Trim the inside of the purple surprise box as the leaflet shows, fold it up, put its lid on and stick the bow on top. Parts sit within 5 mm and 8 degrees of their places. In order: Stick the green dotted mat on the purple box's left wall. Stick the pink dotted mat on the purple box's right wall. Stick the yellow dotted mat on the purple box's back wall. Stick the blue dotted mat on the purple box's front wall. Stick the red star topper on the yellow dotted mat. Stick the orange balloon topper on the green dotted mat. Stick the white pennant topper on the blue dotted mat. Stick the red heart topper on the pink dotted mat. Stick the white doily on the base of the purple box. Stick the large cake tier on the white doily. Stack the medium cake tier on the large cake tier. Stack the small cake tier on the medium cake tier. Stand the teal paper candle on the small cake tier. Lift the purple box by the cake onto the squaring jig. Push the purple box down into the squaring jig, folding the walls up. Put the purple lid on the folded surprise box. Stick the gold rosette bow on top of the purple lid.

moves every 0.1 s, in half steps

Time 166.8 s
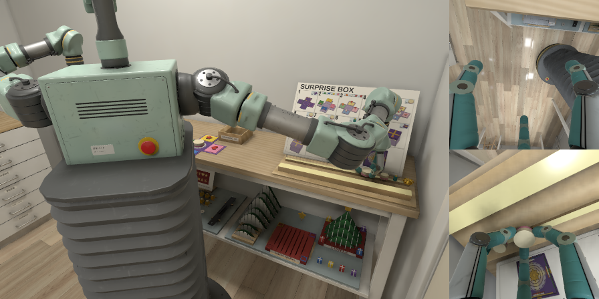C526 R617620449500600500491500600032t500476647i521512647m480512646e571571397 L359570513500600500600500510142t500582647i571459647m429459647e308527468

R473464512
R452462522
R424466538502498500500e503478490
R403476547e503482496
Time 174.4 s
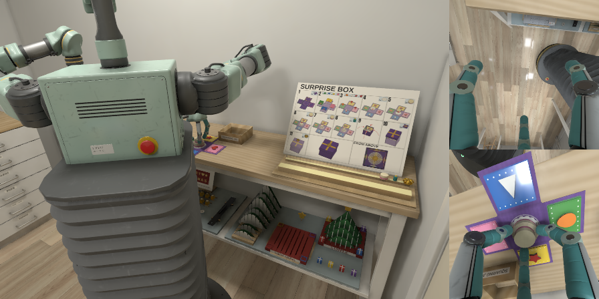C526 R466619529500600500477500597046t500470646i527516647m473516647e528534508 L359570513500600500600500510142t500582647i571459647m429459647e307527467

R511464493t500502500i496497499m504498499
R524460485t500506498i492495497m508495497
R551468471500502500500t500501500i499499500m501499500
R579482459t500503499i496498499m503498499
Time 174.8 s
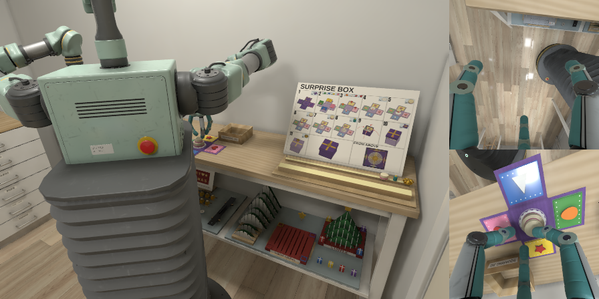C526 R472613525500600500478500598034t500474646i521512646m479512645e533530504 L359571513500600500600500510142t500582647i571459647m429459647e307527467

R598494449500504500500t500500501i502501501m498501501
R608498444500504500500t500501500i498499500m502499500
R607498442500504500500t500499501i502501501m499501501
R607498442500504498500
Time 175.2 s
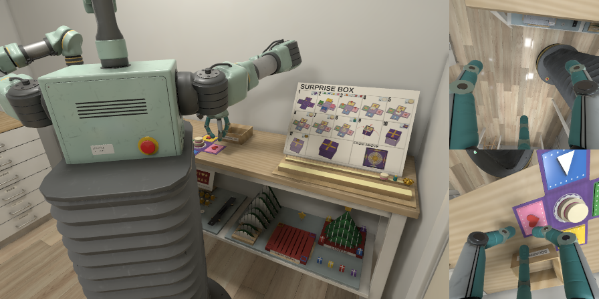C526 R491613515499600500480499598034t500474646i521512646m479513646e551531491 L359570513500600500600500510142t500582647i571459647m429459647e307527467

R608498444500504498500
R608498444
R607498442500504500500
R607498442
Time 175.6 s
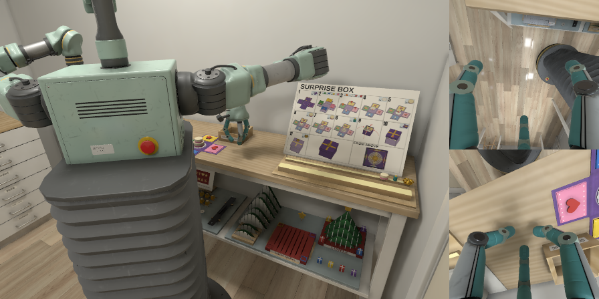C526 R511613504499600501483499599036t500474647i522513646m478513646e568534471 L359570513500600500600500510142t500582647i571459647m429459647e307527467

R607498442498504498500
R608498444498504498500
R606498444
R606498444500504498500
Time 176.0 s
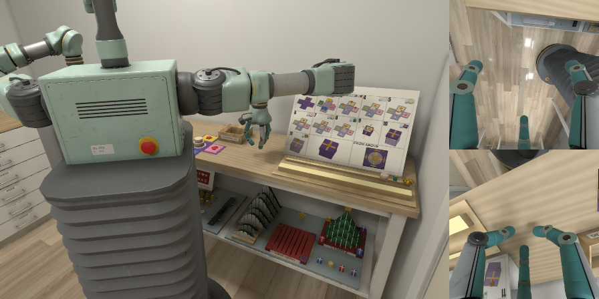C526 R532613494499600500485500599036t500474647i522513646m478513646e578542445 L359570513500600500600500510142t500582647i571459647m429459647e308527467

R607498442500504498500
R607498442500506498500e508548374
R607496442e497544387
R606496444500504498500e491542398
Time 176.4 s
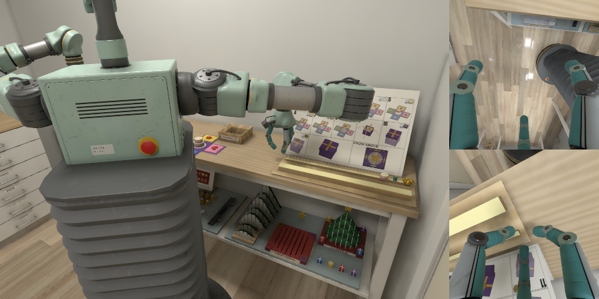C526 R552613483500600500488500599036t500474647i522513646m478513646e580551420 L359570512500600500600500510142t500582647i571459647m429459647e308527467

R606498444500504498500e486534409
R606498444e483530417
R605496442500504500500e481528432
R605496442e482522440
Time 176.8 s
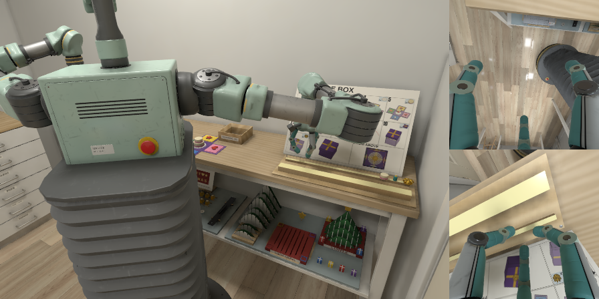C526 R572613472499600500490500600036t500474647i522513646m478513646e576558404 L359570513500600500600500510142t500582647i571459647m429459647e308527468

R605498442500504498500e482524452
R605498442500504498500e485518464
R608498444500504498500e486520472
R608498444500504498500e489518481
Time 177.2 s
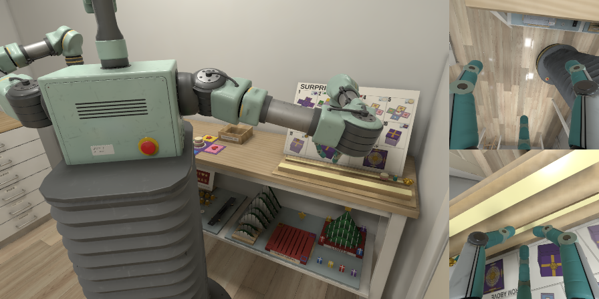C526 R593613462499600500492500600036t500474647i522513646m478513646e573562395 L359570513500600500600500510142t500582647i571459647m429459647e308527468

R606496444500504498500e493514491
R605496442500504498500e496514499
R605496442500504498500e501510510
R604498444500504498500e505510520
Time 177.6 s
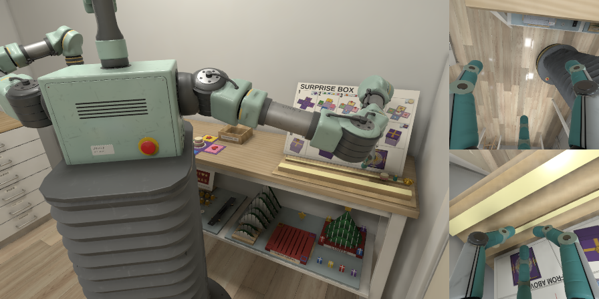C526 R613613451499600500495500600036t500474647i522513646m478513646e572565394 L359570513500600500600500510142t500582647i571459647m429459647e308527468

R594502449500504498500e505510526
R581506457500504498500e506510529
R556508468
R536508481
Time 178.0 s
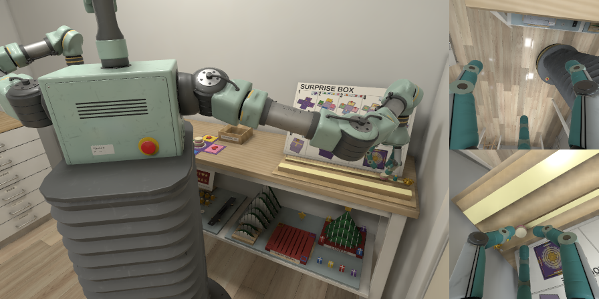C526 R627614443499600500497500600036t500474647i522513646m478513646e573566399 L359570513500600500600500510142t500582647i571459647m429459647e308527468

R517504492
hold
hold
R498496498
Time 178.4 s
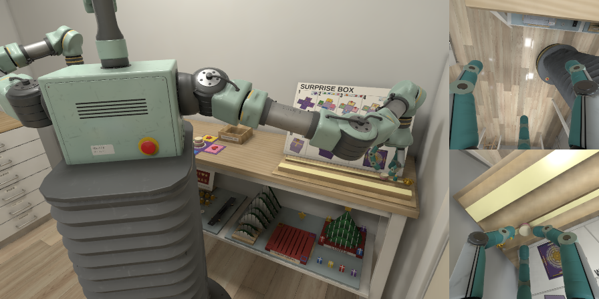C526 R628615443500600500497500600036t500474647i522513646m478513646e573567400 L359570513500600500600500510142t500582647i571459647m429459647e308527468

hold
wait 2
R496496499
hold
R496496499
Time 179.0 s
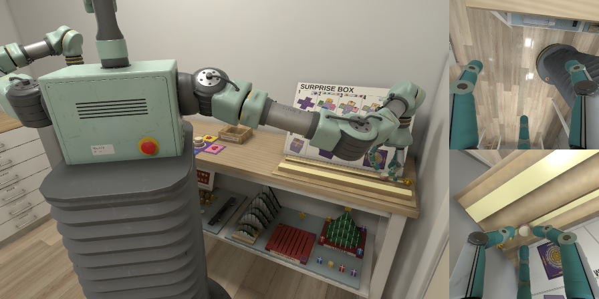C526 R628615443500600500497500600036t500474647i522513646m478513646e573567400 L359570513500600500600500510142t500582647i571459647m429459647e308527468

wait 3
R498500498
R498506498
R498512498
R498518498500500498500
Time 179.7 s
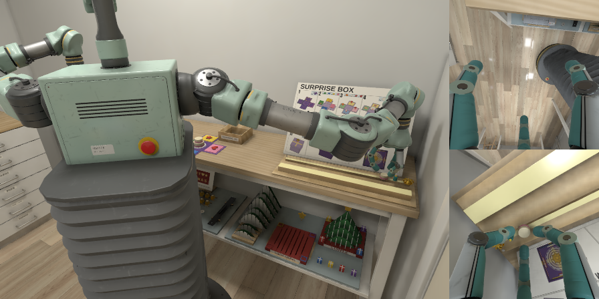C526 R628616443500600500497500600036t500474647i522513646m478513646e573567400 L359570513500600500600500510142t500582647i571459647m429459647e308527468

R498520498
R498518498
R498514498
R500510498
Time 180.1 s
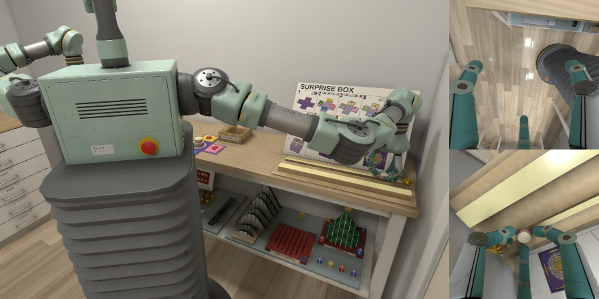C526 R628620443501600500497500600036t500474647i522513646m478513646e572569400 L359570513500600500600500510142t500582647i571459647m429459647e308527468

hold
hold
R498496498
Rt500504500i497498500m503498500
Rt500505500i496498500
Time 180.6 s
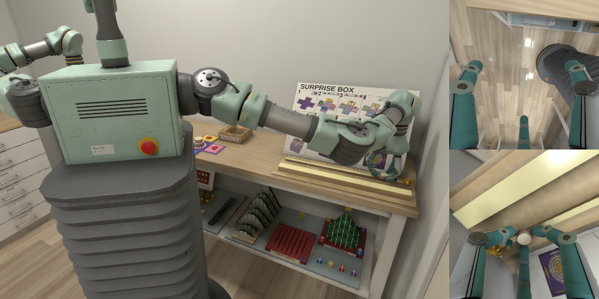C526 R628621443501600500497500600034t500475647i522513646m479513646e572570400 L359570513500600500600500510142t500582647i571459647m429459647e308527468

Rt500505500i496498500m504498500
Rt500505500i496498500m504498500
Rt500505500i496498500m504498500
Rt500505500i496498500m504497500
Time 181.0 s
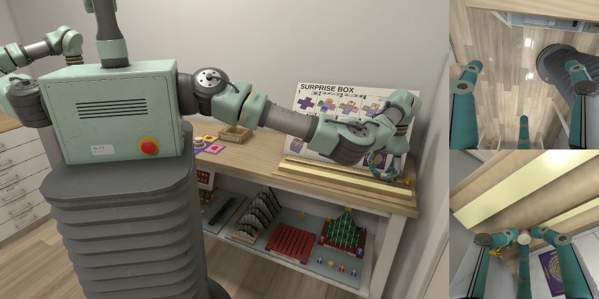C526 R628621443501600500497500600023t500481647i517510647m483510646e572570400 L359570513500600500600500510142t500582647i571459647m429459647e308527468

Rt500500499i496497500m504497500
Rt500502499i498499499m501499499
Rt500505498i495497497m505497497
Rt500508497i492496495m508495495
hold
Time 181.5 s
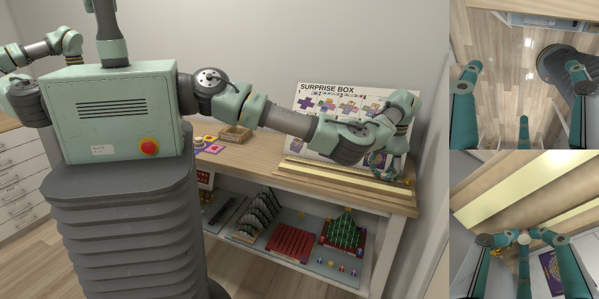C526 R628621443501600500497500600019t500483646i515509646m484509646e572570400 L359570513500600500600500510142t500582647i571459647m429459647e308527468

hold
R496486499i493496497e502500504
R492476501e502496500
R473466512e501488490
